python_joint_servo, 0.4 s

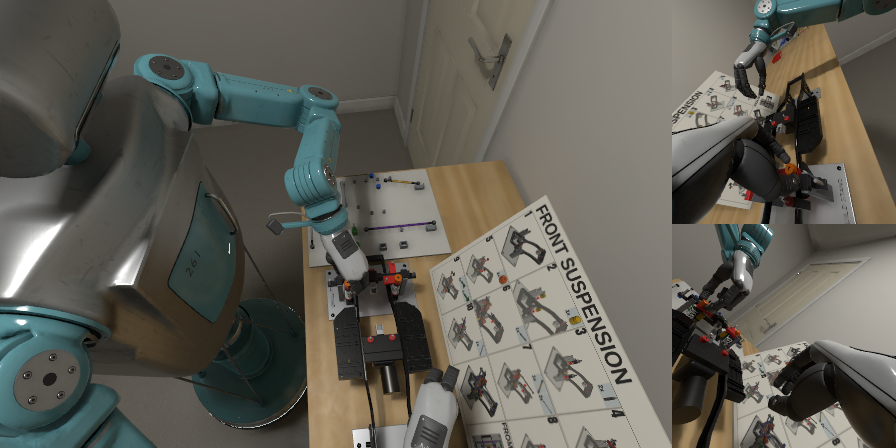R joints 29 31 -2 98 88 -70 -59, 529 -206 146, 35 44 -82, 29 78 55, 12, tips 15 33 124, 21 60 125, 4 60 125. L joints 66 25 -73 124 44 -79 40, 386 -15 113, 0 0 -100, -65 76 0, 10, tips 15 -29 124, 16 -64 125, 7 -44 74. Torso joints 323. Base. Camera 405 -289 732, -6 55 -83, 100 3 -6
right.servo_j([0.500, 0.540, -0.036, 1.710, 1.536, -1.230, -1.024])
right.gripper.move(0.012)
right.move_thumb(0.015, 0.033, 0.124)
right.move_index(0.021, 0.060, 0.125)
right.move_middle(0.004, 0.060, 0.125)
left.servo_j([1.155, 0.440, -1.273, 2.167, 0.774, -1.376, 0.705])
left.gripper.move(0.010)
left.move_thumb(0.015, -0.029, 0.124)
left.move_index(0.016, -0.064, 0.125)
left.move_middle(0.007, -0.044, 0.074)
torso.move(0.323)
base.move(0.000, 0.000, 0.000)

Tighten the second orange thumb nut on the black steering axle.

right.move_index(0.022, 0.060, 0.125)
left.gripper.move(0.005)
left.move_thumb(0.015, -0.031, 0.124)
left.move_index(0.016, -0.059, 0.125)
